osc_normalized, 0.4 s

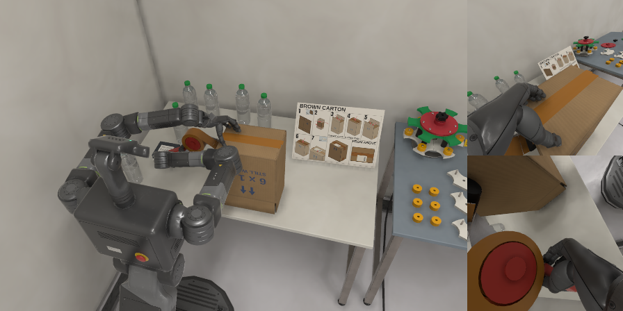R 528 72 993, 97 20 -13, -5 -36 -93, 16, tips 8 28 125, 21 58 124, 5 60 125, -13 62 120, -29 62 110. L 512 -161 1134, -9 -44 -90, -95 31 -6, 86, tips 16 4 124, 21 -97 125, 5 -97 125, -9 -103 120, -28 -97 106. Base. Camera -546 -588 2228, 64 26 -73, 30 -95 -7

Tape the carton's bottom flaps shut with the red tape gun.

[-0.003, 0.041, -0.061, -0.236, 0.001, 0.006, 0.98, 0.016, 0.004, -0.002, 0.000, 0.000, 0.000, 0.000, 0.000, 0.000, 0.000, 0.006, 0.001, 0.000, 0.000, 0.000, 0.000, 0.000, 0.000, 0.000, 0.000, 0.000, -0.81, 0.001, 0.007, -0.001, 0.000, -0.006, 0.000, 0.000, 0.000, 0.000, 0.000, 0.000, 0.000, 0.000, 0.000, 0.000, 0.000, 0.000, 0.000]
